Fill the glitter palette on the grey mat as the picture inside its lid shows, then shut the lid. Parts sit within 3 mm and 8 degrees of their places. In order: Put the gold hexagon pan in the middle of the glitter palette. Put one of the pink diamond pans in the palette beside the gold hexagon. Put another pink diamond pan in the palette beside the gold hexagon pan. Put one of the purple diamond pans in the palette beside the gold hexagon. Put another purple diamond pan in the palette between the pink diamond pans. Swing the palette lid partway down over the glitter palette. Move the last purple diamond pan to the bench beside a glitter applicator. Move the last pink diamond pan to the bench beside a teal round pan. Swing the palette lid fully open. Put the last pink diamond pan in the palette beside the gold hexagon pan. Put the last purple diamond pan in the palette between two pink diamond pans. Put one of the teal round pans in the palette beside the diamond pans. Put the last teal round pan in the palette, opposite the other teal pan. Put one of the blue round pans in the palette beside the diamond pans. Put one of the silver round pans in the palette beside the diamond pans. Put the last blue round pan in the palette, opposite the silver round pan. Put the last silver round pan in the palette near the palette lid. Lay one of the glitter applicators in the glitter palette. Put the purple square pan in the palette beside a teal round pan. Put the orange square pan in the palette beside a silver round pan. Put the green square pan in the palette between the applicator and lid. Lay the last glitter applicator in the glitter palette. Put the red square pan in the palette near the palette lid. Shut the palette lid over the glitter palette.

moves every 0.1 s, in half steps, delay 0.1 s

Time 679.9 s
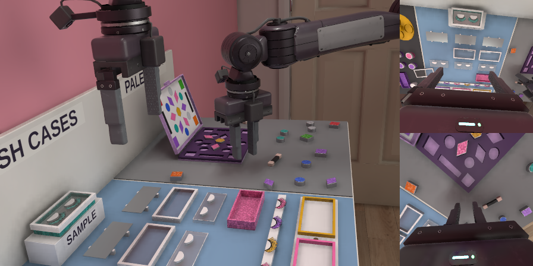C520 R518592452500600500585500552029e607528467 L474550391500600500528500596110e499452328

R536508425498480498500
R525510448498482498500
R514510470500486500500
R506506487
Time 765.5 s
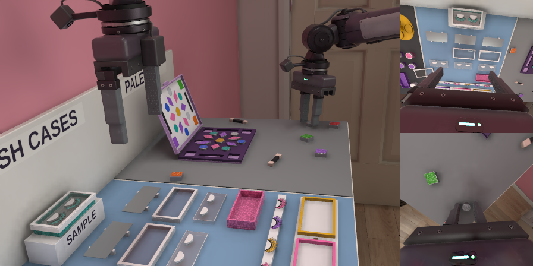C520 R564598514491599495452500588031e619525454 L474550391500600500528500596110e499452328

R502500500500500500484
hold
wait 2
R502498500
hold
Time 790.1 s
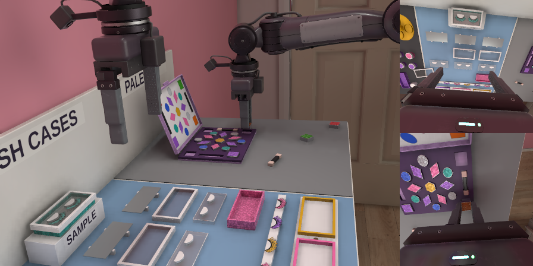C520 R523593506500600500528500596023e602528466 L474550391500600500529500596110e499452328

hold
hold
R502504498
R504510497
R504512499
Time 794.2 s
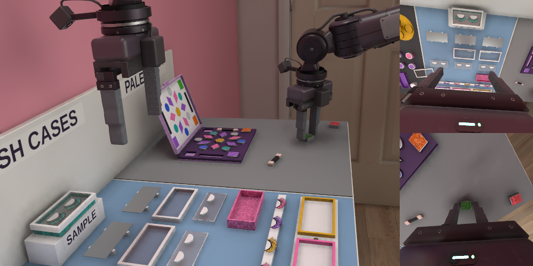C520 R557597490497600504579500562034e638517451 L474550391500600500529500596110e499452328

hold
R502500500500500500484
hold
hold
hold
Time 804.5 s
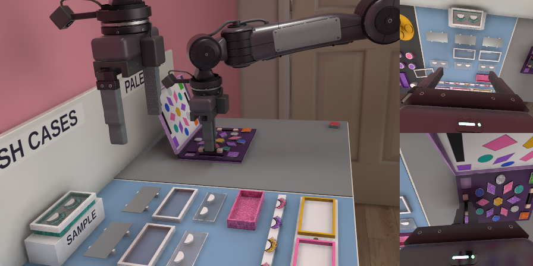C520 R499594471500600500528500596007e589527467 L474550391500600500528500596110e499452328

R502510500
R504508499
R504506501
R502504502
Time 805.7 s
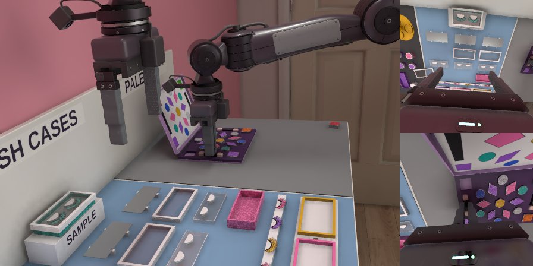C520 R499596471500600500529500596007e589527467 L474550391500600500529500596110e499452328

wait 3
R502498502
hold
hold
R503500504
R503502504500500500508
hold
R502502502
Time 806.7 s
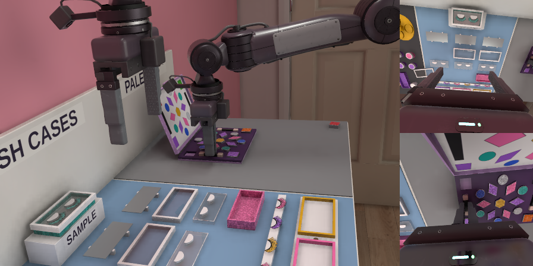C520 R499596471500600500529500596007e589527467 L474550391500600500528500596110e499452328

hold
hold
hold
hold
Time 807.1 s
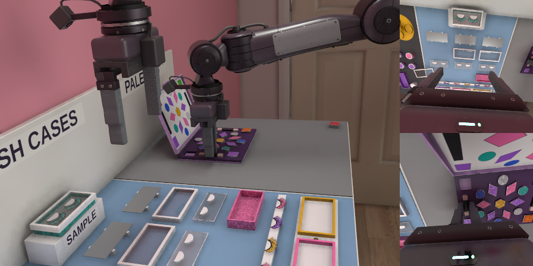C520 R499597471500600500529500596015e588527468 L474550391500600500529500596110e499452328

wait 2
R502488502
R508478503
R532482514500504502500
R554490525500506502500
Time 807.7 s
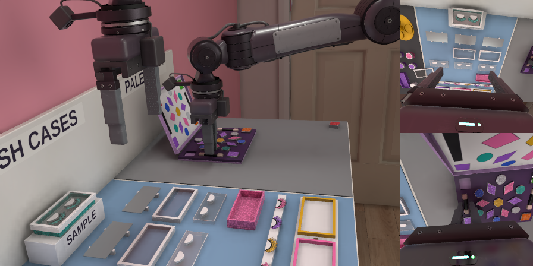C520 R499595471500600500529500596015e589527467 L474550391500600500529500596110e499452328

R543496520
Re500500512
hold
Re484498514
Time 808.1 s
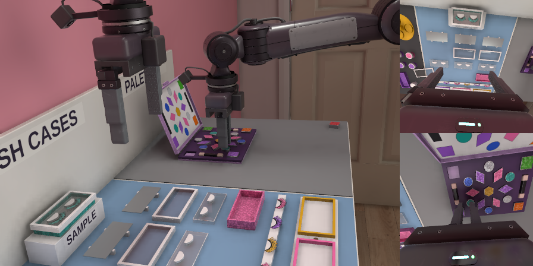C520 R507593475499600500531500595015e596528468 L475550391500600500528500596110e499452328

hold
R526498511500502500519e505500509
R571496531500506502500
R603494549500508502500
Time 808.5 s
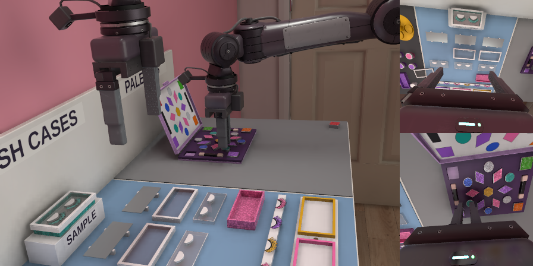C520 R508594476500600500532500595015e596528470 L474551391500600500529500596110e499452328

R616496553500508502500
R614496553500506502500
R612496554500506500500
R612496552500508500500
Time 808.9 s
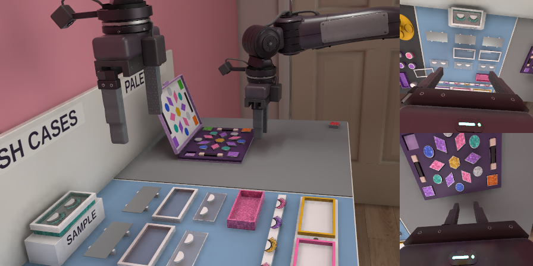C520 R532592487497600501537500593034e616527465 L475550391500600500528500596110e499452328

R612496552502508502500
R612496554502508502500
R614496553500508500500e533482459
R607498548500508500500
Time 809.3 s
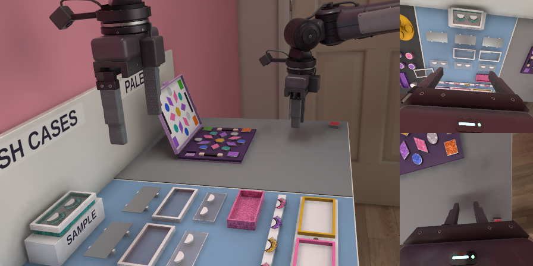C520 R556592499496600502542500591034e630521455 L474550391500600500528500596110e499452328

R595506544500508502500
R575512534502508502500
R550510524502506500500
R526506513
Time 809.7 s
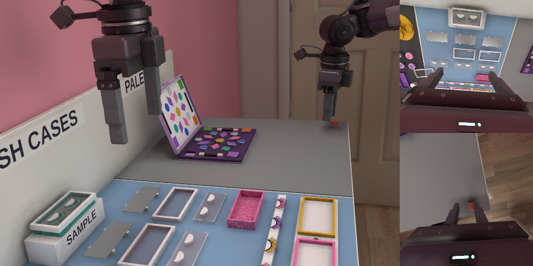C520 R577593508495600502548500588034e636517450 L474550391500600500528500596110e499452328

R509504505500502500500
hold
hold
hold
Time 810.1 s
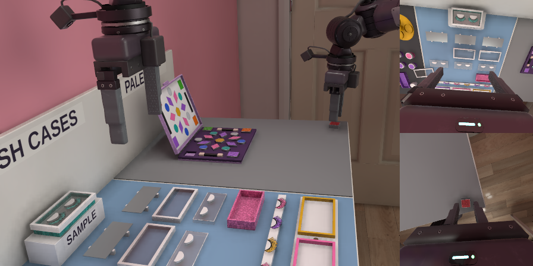C520 R580594510496600502549500587034e638517451 L474550391500600500529500596110e499452328

hold
hold
R502500498
hold
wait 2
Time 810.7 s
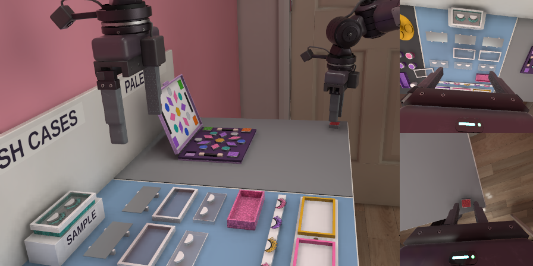C520 R580594509496600503549500587034e638517451 L474550391500600500529500596110e499452328

R502506498
R502514500
R502516500
R502514500
R502510500
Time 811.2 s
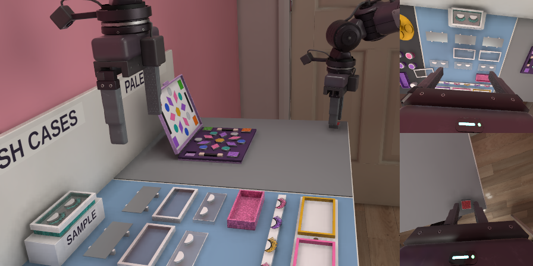C520 R580596509496600502549500587034e640516452 L474550391500600500529500596110e499452328

hold
R500502500
hold
R502500498500500500484
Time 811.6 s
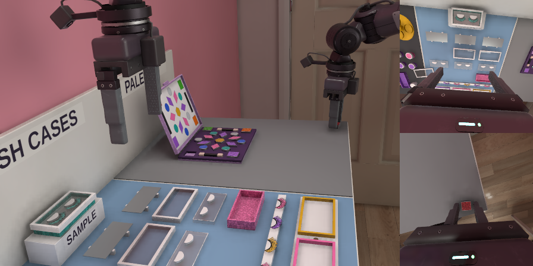C520 R580598510496600503549500587034e640516453 L474550391500600500528500596110e499452328

hold
R502498500
hold
hold
hold
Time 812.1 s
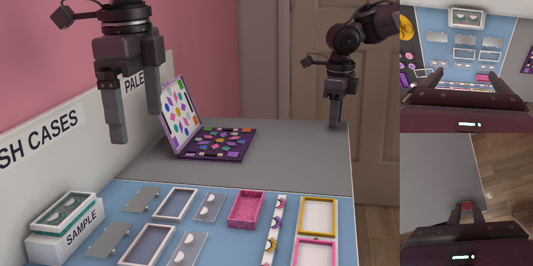C520 R580598509496600503549500587023e640516453 L474550391500600500529500596110e499452328

hold
hold
R496488497500498500500
R485478494500496500500
R457478483500496500500
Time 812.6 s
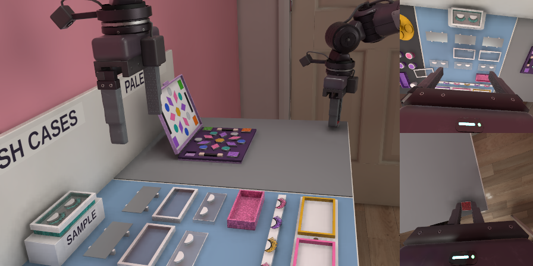C520 R579596509496600502548500587023e640516453 L475550391500600500529500596110e499452328

R426484472500494500500
R398488461500492500500
R381490457500492500500
R377492454500492502500
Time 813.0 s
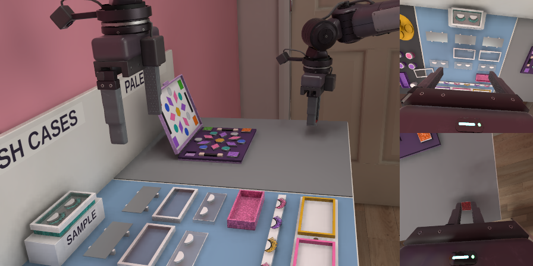C520 R561593502496600502544500590023e633520454 L474550391500600500528500596110e499452328

R377494454500492502500
R379494454500494500500
R379492454500494500500
R377492454500492502500
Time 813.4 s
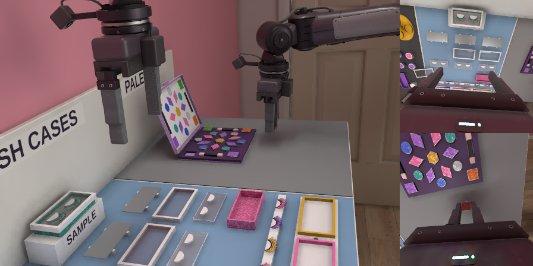C520 R533592492496600502539500592023e620526463 L474550391500600500529500596110e499452328

R377492456500492502500
R379496456498494502500
R381500455498492502500
R392504458500492502500
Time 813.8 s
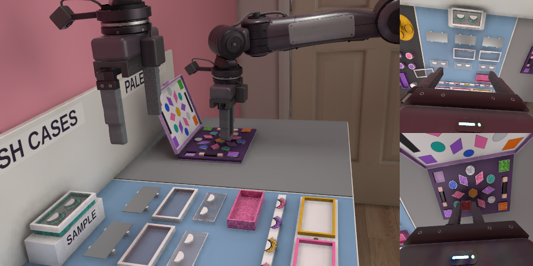C520 R506591482496600502534500594023e598528470 L474550391500600500529500596110e499452328

R409506466500492500500
R438508476
R466508486498496502500
R489504495
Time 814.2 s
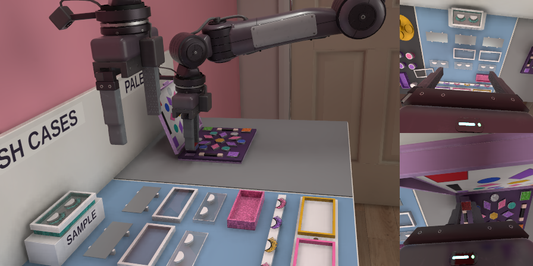C520 R488593476496600502530499596023e579525474 L474551391500600500529500596110e499452328

hold
hold
hold
hold
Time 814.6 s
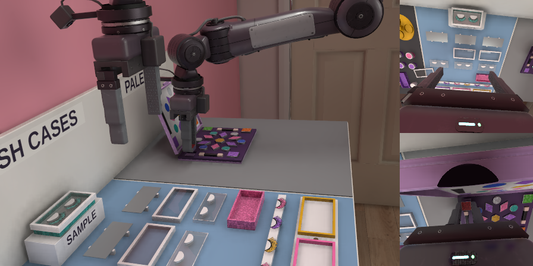C520 R487593475495600501529500596023e578524474 L474550391500600500528500596110e499452328

hold
R502504500
R502510500500498500500
R502512502
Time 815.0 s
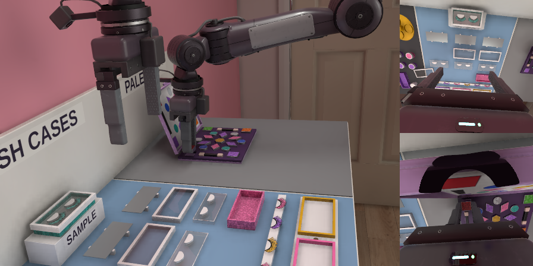C520 R487594475495600501529500596023e578524474 L474550391500600500529500596110e499452328

R502510502
R502508500
R502510500
hold
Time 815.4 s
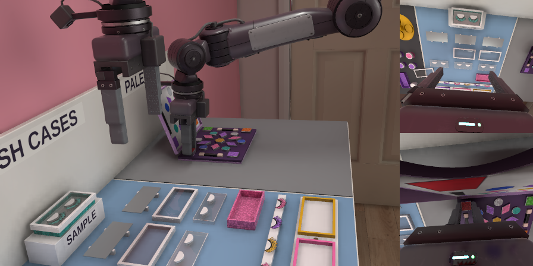C520 R487596475495600501528500596023e577524475 L475550391500600500528500596110e499452328

hold
hold
hold
R502500500500500502510
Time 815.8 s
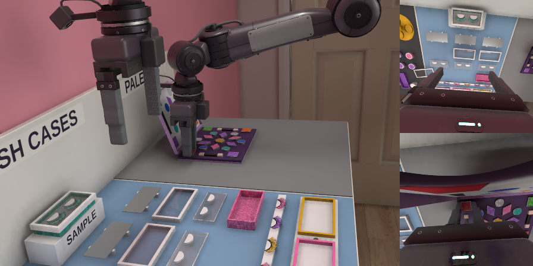C520 R487597475495600501528500596023e577524475 L474550391500600500529500596110e499452328

R502498500500500502506
hold
hold
hold
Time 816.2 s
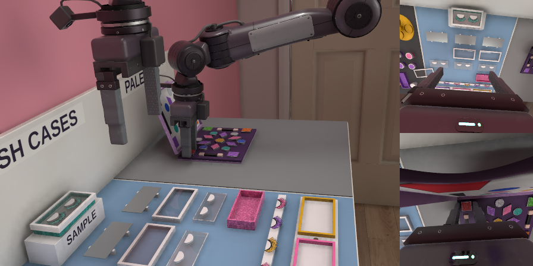C520 R487597475495600501528500596029e577524475 L474550391500600500529500596110e499452328

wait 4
R502498502
hold
R504498501
hold
hold
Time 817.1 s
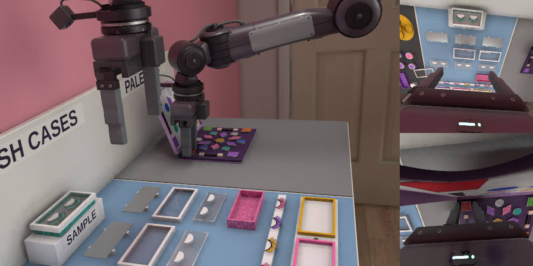C520 R487597475495600502528500596029e577524475 L474550391500600500528500596110e499452328

R502488500
R504476501
R515462510503500506500
R531452520504500514500
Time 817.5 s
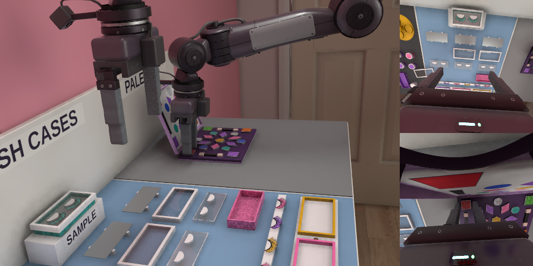C520 R487594475495600501528500596029e578524474 L474550391500600500529500596110e499452328

R546438530504500516500
R555428533504500516500
R557424537504500516500
R555428535504500516500
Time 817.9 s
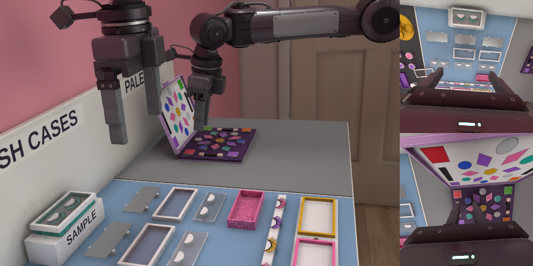C520 R496581481484599505528500596029e593527473 L475550391500600500529500596110e499452328

R549440532506500515500
R542456527506502515500
R529474520504500514500
R518488512503500510500e524496517
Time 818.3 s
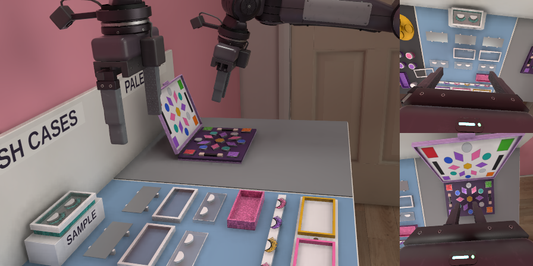C520 R506568488472596509528500596029e607528468 L474550391500600500528500596110e499452328

R509496505501500506500
R504500501500500502500
hold
hold
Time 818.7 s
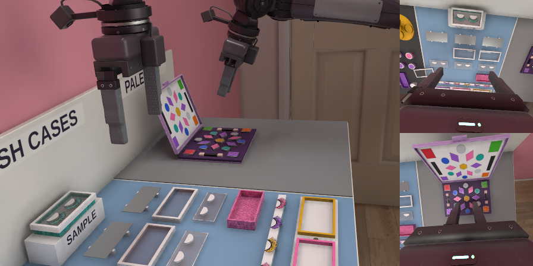C520 R508567490467594510528500596029e611527470 L474550391500600500529500596110e499452328

hold
hold
R477482507
R448466517
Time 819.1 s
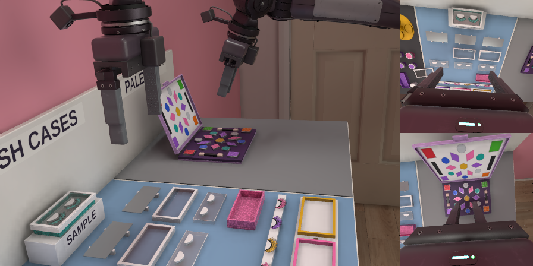C520 R508567490467594510528500596029e611527470 L475550391500600500529500596110e499452328

R421456525
R403454529
R397462530
R401474529
